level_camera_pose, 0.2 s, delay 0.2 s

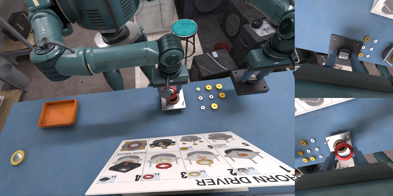R 21 480 265, -1 100 -1, -100 -1 -6, 57. L 309 457 286, 0 100 1, -100 0 -7, 41. Base. Camera 587, -12 89 45, 99 13 0
R505620316499600499400499494057 L577614321500600501400500493041 B500500500

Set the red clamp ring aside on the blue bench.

R484622315499600500400499494047 L577614321500600501400500493025
